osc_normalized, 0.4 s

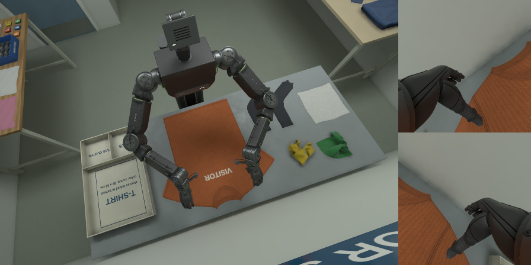R 647 -192 129, 0 0 -100, 100 -9 0, 81, tips 13 -10 103, 18 89 104, 3 90 105, -11 90 102, -24 88 86. L 648 169 130, 0 0 -100, -100 -9 0, 81, tips 13 10 103, 18 -89 104, 3 -90 105, -11 -90 102, -24 -88 86. Base. Camera 697 -80 1187, -35 4 -93, 30 95 -7

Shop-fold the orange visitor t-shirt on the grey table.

[-0.012, 0.004, 0.009, 0.001, 0.005, 0.000, -1.00, 0.000, 0.000, 0.000, 0.000, 0.000, 0.000, 0.000, 0.000, 0.000, 0.000, 0.000, 0.000, 0.000, 0.000, 0.000, -0.011, 0.004, 0.010, 0.000, 0.000, 0.000, -1.00, 0.000, 0.000, 0.000, 0.000, 0.000, 0.000, 0.000, 0.000, 0.000, 0.000, 0.000, 0.000, 0.000, 0.000, 0.000, 0.106, -0.003, -0.001]
